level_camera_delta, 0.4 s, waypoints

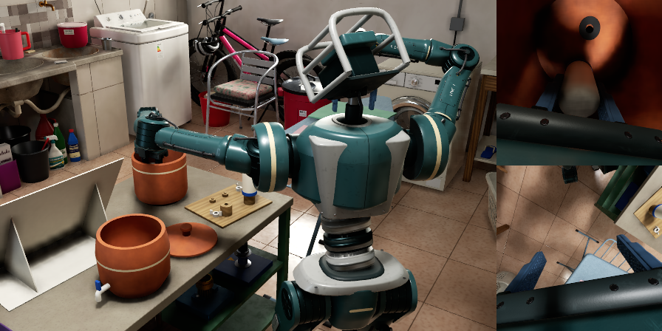R 332 506 1560, 0 100 0, -99 0 -16, 110. L -325 765 1605, 0 100 -2, 83 -1 -55, 49. Base. Camera 865, 0 41 91, 100 0 0

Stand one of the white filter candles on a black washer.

R500500500 L500500500500500500515 B500500500
